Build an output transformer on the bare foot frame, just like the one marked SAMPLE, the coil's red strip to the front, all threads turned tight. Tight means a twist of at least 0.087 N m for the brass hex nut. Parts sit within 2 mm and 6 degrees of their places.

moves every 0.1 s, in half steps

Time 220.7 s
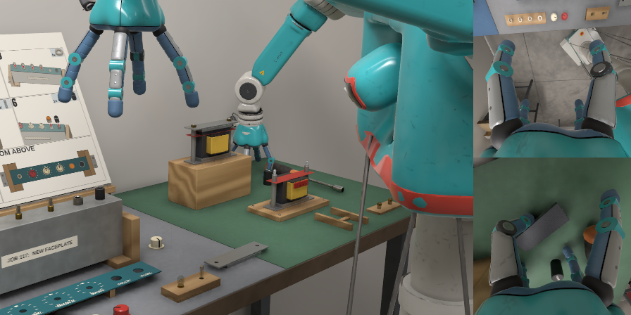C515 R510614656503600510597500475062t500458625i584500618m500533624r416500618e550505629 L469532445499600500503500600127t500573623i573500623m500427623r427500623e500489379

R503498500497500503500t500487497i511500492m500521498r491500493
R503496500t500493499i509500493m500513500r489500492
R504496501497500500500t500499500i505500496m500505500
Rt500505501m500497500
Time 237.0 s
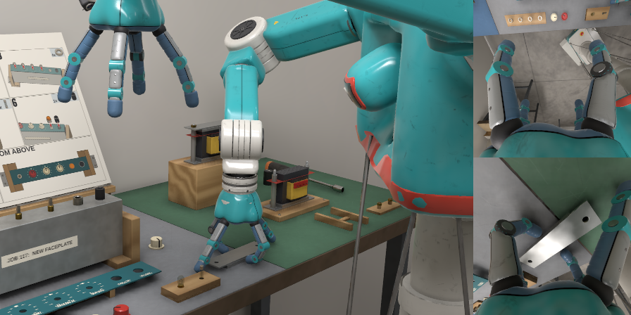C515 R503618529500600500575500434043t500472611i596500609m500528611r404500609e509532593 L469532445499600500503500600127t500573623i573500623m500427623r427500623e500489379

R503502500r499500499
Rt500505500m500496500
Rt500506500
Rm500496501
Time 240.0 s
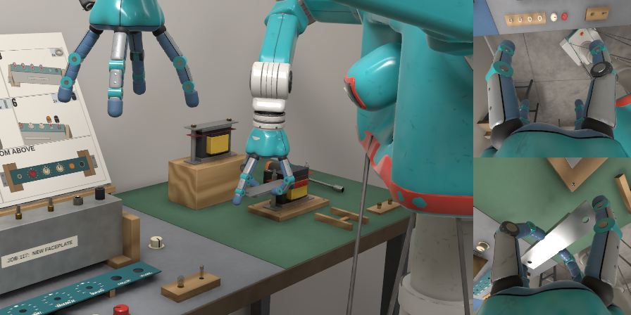C515 R517596564500600500573500432030t500478610i576500621m500521610r420500620e536507624 L469532445499600500503500600127t500573623i573500623m500427623r427500623e500489379

R535464586500502500500
R535466584
R534470582
R534476579
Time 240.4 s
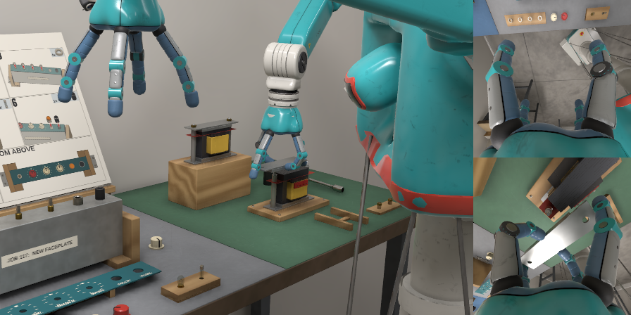C515 R524589582500600499573500431030t500478610i576500621m500521610r422500621e559494630 L469532445499600500503500600127t500573623i573500623m500427623r427500623e500489379

R531486576501502499500
R527504567
R521518555
R514526534
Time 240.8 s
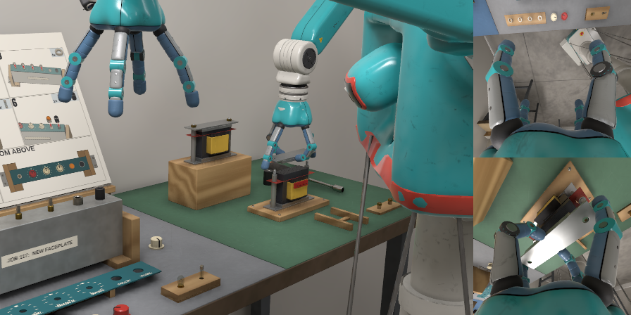C515 R530590597500600500572500431030t500478610i576500621m500521610r422500621e572488630 L469532445499600500503500600127t500573623i573500623m500427623r427500623e500489379

R507526516
R504516504
R503504500
hold
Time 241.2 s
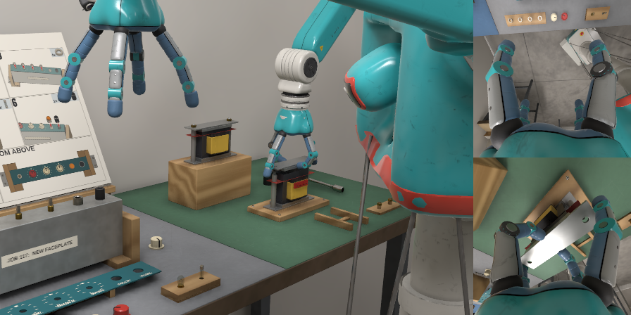C515 R531595599500600500572500431030t500478610i576500621m500521610r422500621e571489631 L469532445499600500503500600127t500573623i573500623m500427623r427500623e500489379

hold
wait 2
R500502500499502501500
R500508500497502500500
R500510500
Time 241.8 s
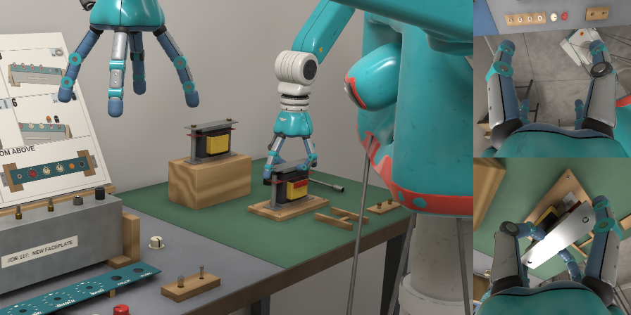C515 R531596599500600499572499430030t500478610i576500621m500521610r422500621e571490631 L469532445499600500503500600127t500573623i573500623m500427623r427500623e500489379

R500510500
R503510500
R503508500
hold
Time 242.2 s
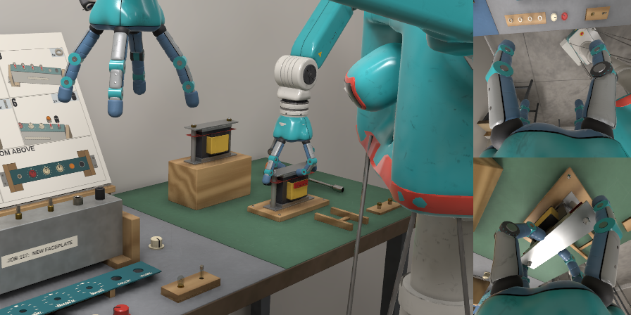C515 R531598599500600499572499430030t500478610i576500621m500522610r422500621e569491631 L469532445499600500503500600127t500573623i573500623m500427623r427500623e500489379

R500500500
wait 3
Rt500504498m500494497
Rt500500501m500499500
Rt500498500m500501500
Rt500497500m500502500
R501500501t500496500m500504500
Rt500494500i506500497m500507500r495500497
